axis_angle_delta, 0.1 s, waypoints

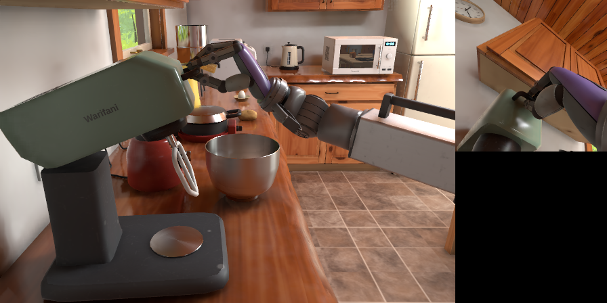R 386 706 391, -9 99 -8, -1 8 100, 0, tips 15 39 121, 20 55 121, 4 53 123, -13 55 119, -28 52 107. Camera -234 637 477, 93 2 -36, 2 -100 -1

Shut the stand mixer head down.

position: 0.3 -2.1 -4.5; rotation: -1.00 -0.02 0.06 0.7; thumb: 0.5 3.2 -1.9; index: 0.0 -1.6 -0.7; middle: 0.2 -1.0 -0.5; ring: 0.1 -0.7 -0.2; little: 0.0 0.0 0.0
